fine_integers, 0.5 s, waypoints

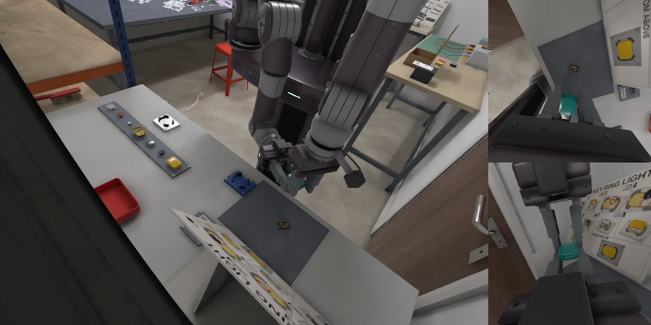R 354 222 978, 54 84 0, 84 -54 0, 32. L 370 247 1000, -1 0 -100, 84 -54 -1, 32. Base. Camera 752 311 1414, -60 -36 -72, -63 77 14
35365,22218,97792,-16178,-8794,-16168,3161,36992,24710,100014,-27562,-14973,200,3232,0,0,0

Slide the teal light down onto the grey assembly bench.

35288,22250,97780,-16131,-8813,-16235,4961,37028,24675,100008,-27561,-14980,209,2844,-7,-3,-1
